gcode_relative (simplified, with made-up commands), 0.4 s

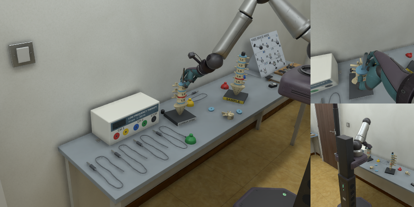R 590 260 199, 31 41 -86, 79 -61 0, 25, tips 16 18 107, 16 74 107, 6 44 68, -10 41 61, -21 40 55. Base. Camera -308 1357 817, 62 -63 -46, -70 -72 4

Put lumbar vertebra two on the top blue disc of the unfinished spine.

G91 G1 X-0.4 Y-0.7 Z3.1 A0.0 B0.0 C0.0 S29.5
M100 (index) -0.1 1.1 0.3
M100 (middle) 0.0 -0.1 3.4
M100 (ring) 0.1 -1.1 3.8
M100 (little) -0.5 -1.3 3.6
